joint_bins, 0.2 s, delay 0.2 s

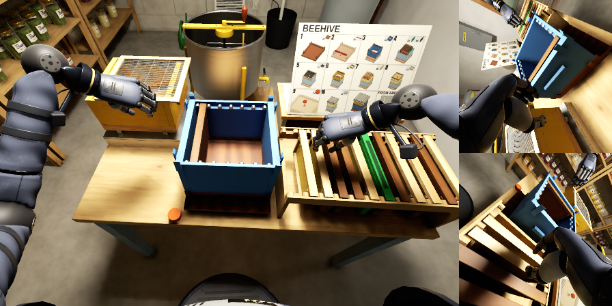R joints 82 72 -97 104 115 -49 -70, 483 -284 213, 18 -1 -98, 10 99 1, 15, tips 15 26 125, 15 68 126, 6 44 74, -10 40 66, -22 39 59. L joints 41 35 -16 93 76 -90 -75, 581 231 277, 41 -3 -91, 7 100 0, 36, tips 15 -21 125, 21 -72 126, 4 -73 126, -12 -73 122, -27 -75 109. Torso joints 698. Base. Camera 123 -3 700, 59 -2 -81, -4 -100 0

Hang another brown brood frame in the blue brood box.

128 131 125 124 133 128 118 38 128 128 128 128 128 128 128 128 128 128 128 128 128 128 128 127 128 128 128 128 129 128 96 128 128 128 128 128 128 128 128 128 128 128 128 128 128 128 129 128 128 128
